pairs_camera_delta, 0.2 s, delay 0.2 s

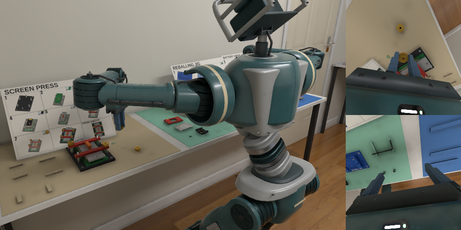R 406 -141 1465, 2 93 36, 82 -22 53, 110. L -215 45 1089, 2 93 36, -30 35 -89, 24. Base. Camera 564, -2 -93 -37

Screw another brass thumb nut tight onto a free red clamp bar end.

R: position x=+0 y=+0 z=+0 | L: position x=-37 y=-9 z=+13 rotation rx=-0.6 ry=-33.2 rz=-12.8 grip=-24 | base forward=+0 left=+0 turn_left=+0.0
